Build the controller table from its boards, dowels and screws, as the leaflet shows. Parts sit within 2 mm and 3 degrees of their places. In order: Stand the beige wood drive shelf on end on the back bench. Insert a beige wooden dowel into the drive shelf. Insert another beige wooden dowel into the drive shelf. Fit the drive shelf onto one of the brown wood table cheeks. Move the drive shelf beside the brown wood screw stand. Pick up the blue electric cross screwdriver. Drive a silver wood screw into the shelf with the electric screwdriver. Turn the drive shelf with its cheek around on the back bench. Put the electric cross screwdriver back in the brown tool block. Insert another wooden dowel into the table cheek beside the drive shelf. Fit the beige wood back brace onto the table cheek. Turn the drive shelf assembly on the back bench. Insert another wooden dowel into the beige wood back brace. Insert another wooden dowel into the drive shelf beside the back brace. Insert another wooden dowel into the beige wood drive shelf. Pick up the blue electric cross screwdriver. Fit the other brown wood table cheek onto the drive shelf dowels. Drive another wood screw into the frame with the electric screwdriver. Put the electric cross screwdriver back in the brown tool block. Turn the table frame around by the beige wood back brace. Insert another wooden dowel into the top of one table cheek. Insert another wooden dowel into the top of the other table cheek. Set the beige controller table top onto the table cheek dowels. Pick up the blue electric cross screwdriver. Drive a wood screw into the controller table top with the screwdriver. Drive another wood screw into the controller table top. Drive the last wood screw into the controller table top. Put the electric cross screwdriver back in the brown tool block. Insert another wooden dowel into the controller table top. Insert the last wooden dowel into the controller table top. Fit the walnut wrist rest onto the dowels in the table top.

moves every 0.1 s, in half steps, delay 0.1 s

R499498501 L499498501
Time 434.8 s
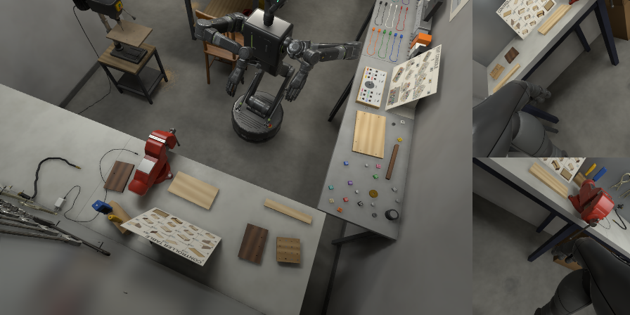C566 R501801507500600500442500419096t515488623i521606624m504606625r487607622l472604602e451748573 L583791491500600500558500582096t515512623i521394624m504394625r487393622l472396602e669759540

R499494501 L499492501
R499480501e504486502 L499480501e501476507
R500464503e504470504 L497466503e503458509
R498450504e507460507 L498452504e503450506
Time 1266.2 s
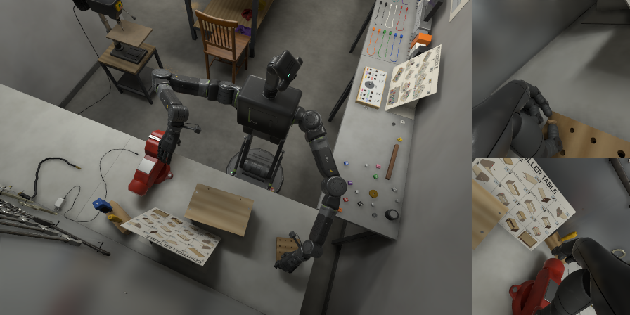C566 R423761379484599507459500409096t515488623i521605624m504606625r487607621l472604602e406735466 L553837259480598510573507568005t518467606i518439608m506457574r490460566l479461559e612771337

hold
hold
hold
hold
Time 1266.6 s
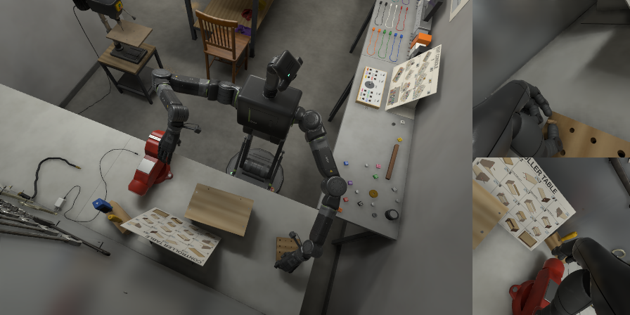C566 R423761379484599507459500409096t515488623i521605624m504606625r487607621l472604602e406735466 L553837259480598510573507568005t518467606i518439608m506457574r490460566l479461559e612771337

hold
hold
Lt500502501
hold
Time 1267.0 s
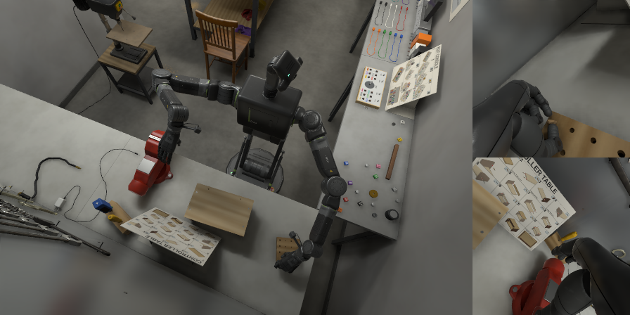C566 R423761379484599507459500409096t515488623i521605624m504606625r487607621l472604602e406735466 L553837259480598510573507568005t518468606i518439608m506457574r490460566l479461559e612771337

hold
hold
hold
hold
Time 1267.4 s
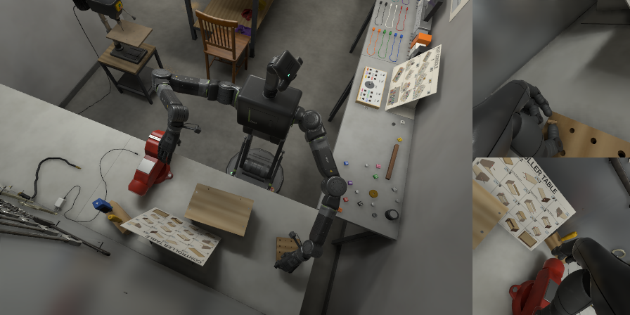C566 R423761379484599507459500409096t515488623i521605624m504606625r487607621l472604602e406735466 L553837259480598510573507568005t518468606i518439608m506457574r490460566l479461559e612771337

hold
hold
Lt500497500i501504500
Lt500496500i501505500
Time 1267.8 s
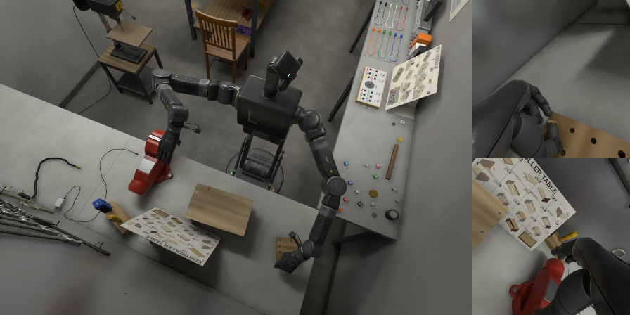C566 R423761379484599507459500409096t515488623i521605624m504606625r487607621l472604602e406735466 L553837259480598510573507568005t518468606i518439608m506457574r490460566l479461559e612771337

Lt500496500i501505500
Lt500497500i500505500
Li500505500
Lt500498500i501505499
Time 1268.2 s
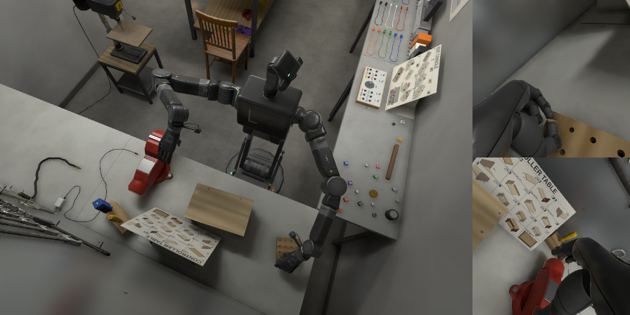C566 R423761379484599507459500409096t515488623i521605624m504606625r487607621l472604602e406735466 L553837259480598510573507568000t518464606i519445608m506457574r490460566l479461559e612771337

Lt500501499i500502498
Lt500499498i500503497m500500498r500500498l500499499
Lt501496497i501505496m500500497r500500497l501500497
Li501504498m500500497r500500497l501499497
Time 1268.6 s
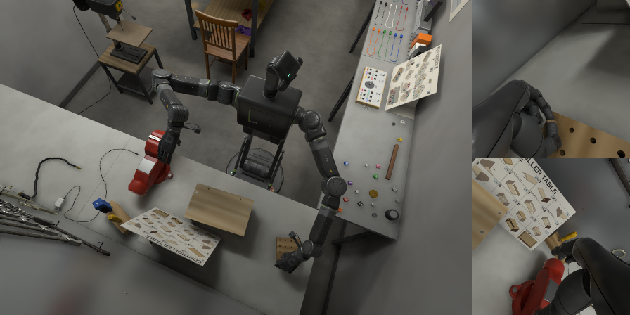C566 R423761379484599507459500409096t515488623i521605624m504606625r487607621l472604602e406735466 L553837259480598510573507568000t518464605i519447607m506457573r490460565l478461559e612771337

L501496501t501495498i501505498m500500497r500500497
L504490499m500500497r500500497l501500498
L507484496m500500497r500500497l500500498
L506482494t500494498i501506497m500500497r500500497l500500498
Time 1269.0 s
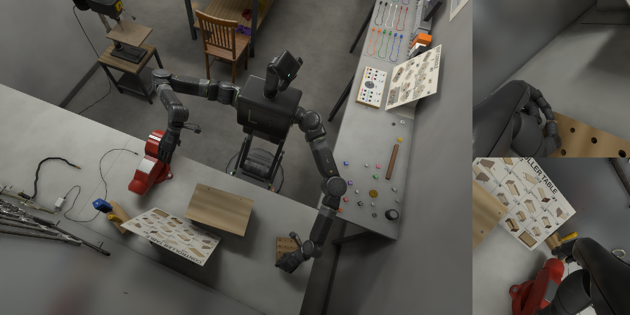C566 R423761379484599507459500409096t515488623i521605624m504606625r487607621l472604602e406735466 L554837259480597511573507568000t518464605i519447607m506456569r490460561l479460555e612771337

L504484496m500500497r500500497l500500498
hold
L503496500m500500497r500499498l500499498
L501498501
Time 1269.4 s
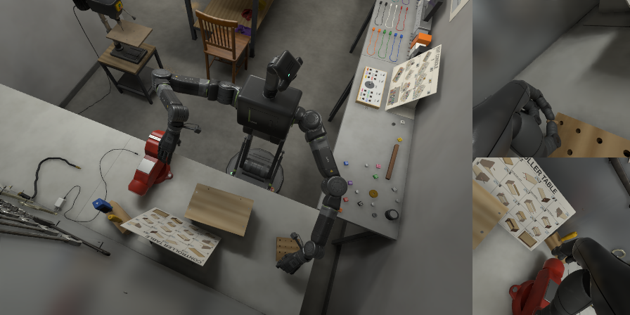C566 R423761379484599507459500409096t515488623i521605624m504606625r487607621l472604602e406735466 L554835258480598510573508568000t518463606i519447608m506456565r490460558l479460553e612770337

hold
Lm500499499r500499499l500499499
hold
hold
Lr499499499
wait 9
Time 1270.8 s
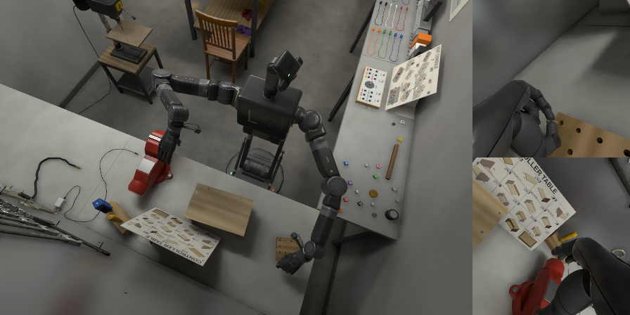C566 R423761379484599507459500409096t515488623i521605624m504606625r487607621l472604602e406735466 L554835258480597510573508568000t518463606i519447608m506455563r490458556l478458551e612770337

hold
hold
hold
hold
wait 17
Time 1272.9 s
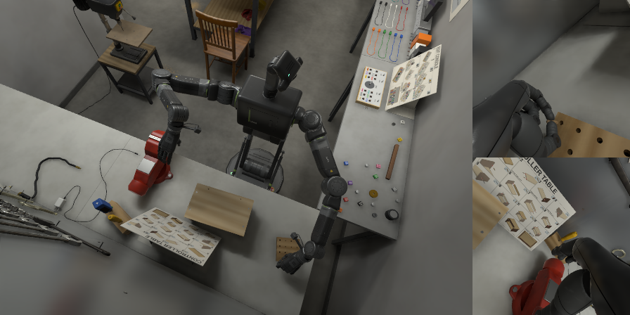C566 R423761379484599507459500409096t515488623i521605624m504606625r487607621l472604602e406735466 L554835258480597510573507568000t518463606i519447608m506455563r490458556l478458551e612770337

Lt502494497r500499500
hold
L497484506499502501500
L494468511496506501500
L484450526492514500500
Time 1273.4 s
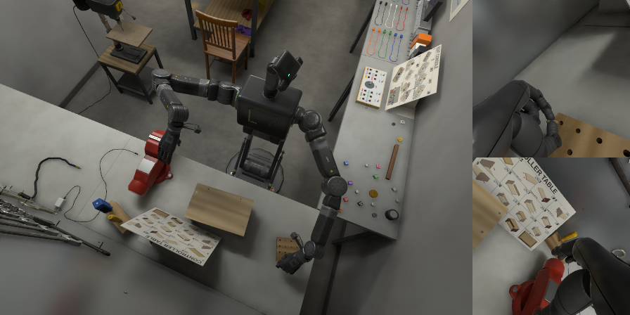C566 R423761379484599507459500409096t515488623i521605624m504606625r487607621l472604602e406735466 L554834258480597510573508567000t518463606i519447608m506455563r490457556l478458551e613770337

L473438542489524500500
L459430558486530500500e539466510
L452434568486530500500e535464508
L446440576486530500500
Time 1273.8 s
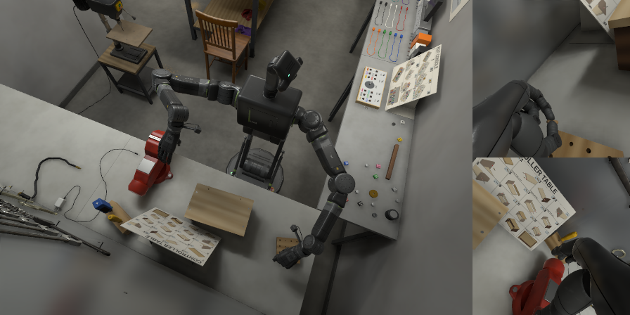C566 R423761379484599507459500409096t515488623i521605624m504606625r487607621l472604602e406735466 L549822266482598505583513555000t518463606i519447608m506455563r490457556l478458551e620765338

L443448579487528498500
L443450582486528497500
L443456585487528498500
L444460583487526498500e501478499
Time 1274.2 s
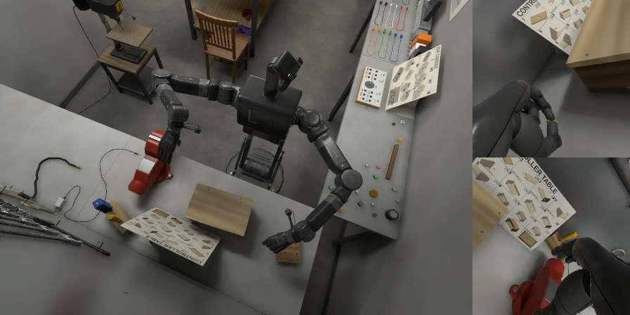C566 R423761379484599507459500409096t515488623i521605624m504606625r487607621l472604602e406735466 L537811281484599498592516535000t518463606i519447608m506455563r490457556l478458551e625759340

L441460586487526498500e496476496
L441464586487526498500e492478494
L441470589487526498500
L442472590486528497500
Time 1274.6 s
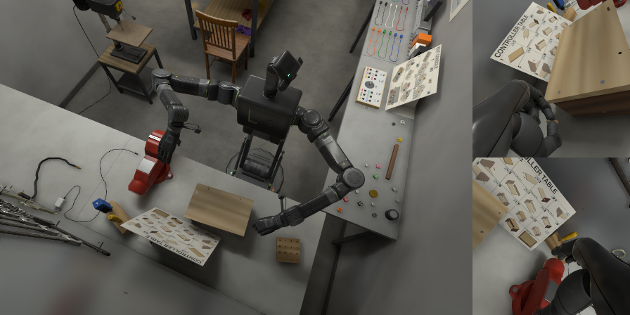C566 R423761379484599507459500409096t515488623i521605624m504606625r487607621l472604602e406735466 L524803299484598492597517516000t519463606i519447608m506455563r490457556l478458551e625754339

L444478592486528497500
L444486592486530497500
L445496591486530497500e457488483
L453514581486530494500
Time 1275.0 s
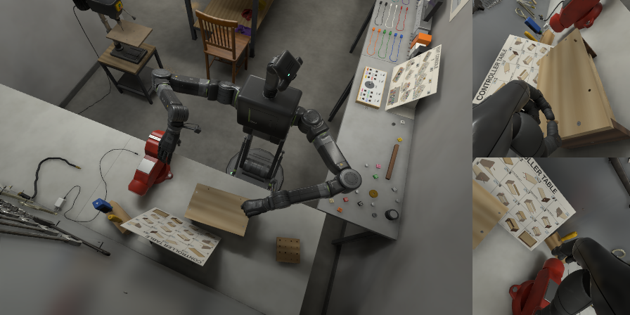C566 R423761379484599507459500409096t515488623i521605624m504606625r487607621l472604602e406735466 L512799317484597484599515494000t519463606i519447608m506455563r490457556l478458551e619752336

L460530568486530494500
L475536546489522497500
L488534525494514500500
L497522511
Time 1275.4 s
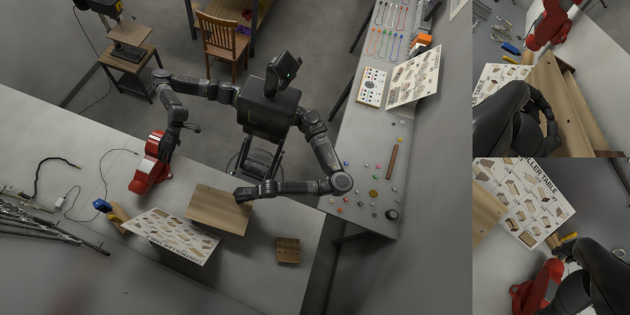C566 R422761379484599507459500409096t515488623i521605624m504606625r487607621l472604602e406735466 L503804331485596478596509473000t519463606i519447608m506455563r490457556l478458551e611752333

hold
hold
L503498500
hold
hold
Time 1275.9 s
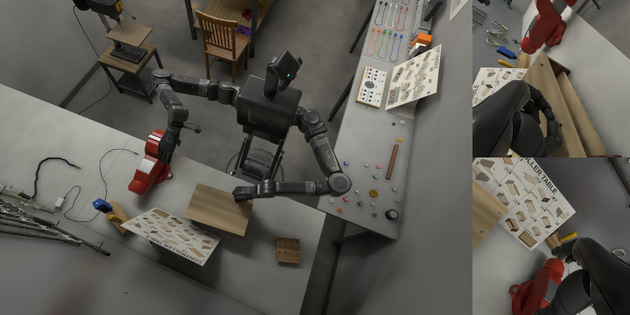C566 R422761379484599507459500409096t515488623i521605624m504606625r487607621l472604602e406735466 L502807332484596478595509471000t519463606i519447608m506455563r490457556l478458551e610754333

hold
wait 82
L503502500490500501500t500493497i501507496
L506506500480500502500t500491496i501508495
L504508502479500504500
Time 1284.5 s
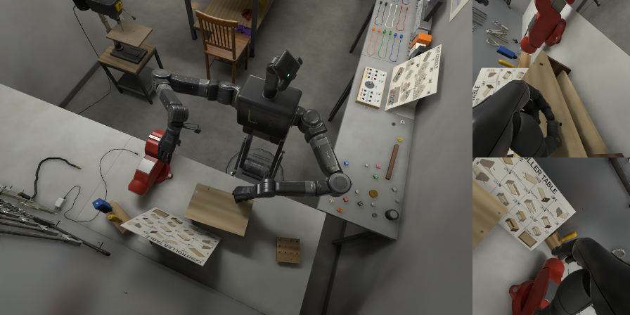C566 R422761379484599507459500409096t515488623i521605624m504606625r487607621l472604602e406735466 L502808332483595473595508470000t518463606i519447608m506455563r490457556l478458551e610754333

L503508500483500505500t501492496
L500506500490500504500t501495498i501505497
L499506499496500501500t501496499i501505498
L500508500t500496498
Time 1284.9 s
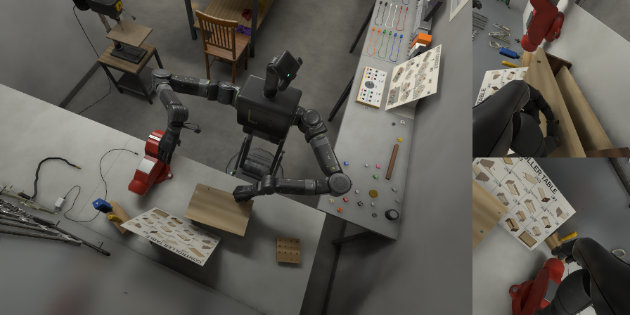C566 R422761379484599507459500409096t515488623i521605624m504606625r487607621l472604602e406735466 L502809331481591464595508470000t518463606i519447608m506455563r490457556l478458551e611756334

L503508500
L503506500
Lt501494497i501505497
Lt501493497i501506496
Lt501492496i501507496
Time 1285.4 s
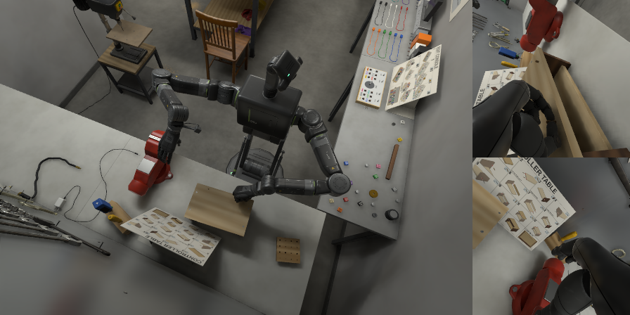C566 R423761379484599507459500409096t515488623i521605624m504606625r487607621l472604602e406735466 L502810331481591464595507469000t518464606i519448608m506455563r490457556l478458551e611757334

Lt501491496
Lt502490495i502509495
hold
hold
Lt501491496
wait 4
L501500499t502487494i502511493
L501498499t503480488i504517487m500500501r500500501l500500501
Lt504475482i505522481
L503500500r500499500
L501504499t504474481i506523480m500500499l500500499
L501510499t504476483i505522482r500500499
